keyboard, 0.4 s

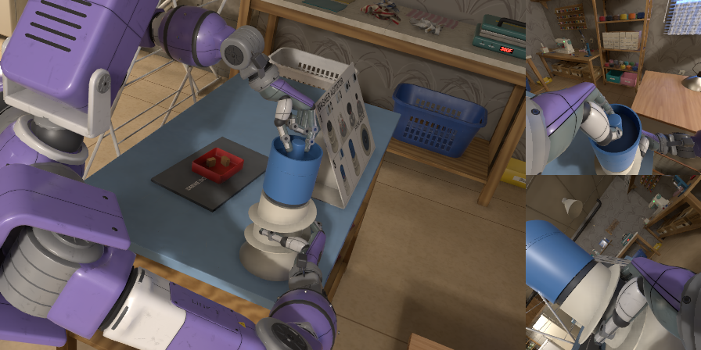R 175 691 950, -60 2 80, 79 -10 60, 96, tips 14 -14 122, 21 103 125, 4 100 127, -13 116 116. L 159 506 961, 18 87 -46, -94 2 -33, 11, tips 15 -29 123, 15 -67 125, 6 -45 63, -10 -43 56. Base. Camera 807, 9 52 85, 98 -17 0

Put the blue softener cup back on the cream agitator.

R> x10 thumb -1 1 1 L> d1 f13 x11
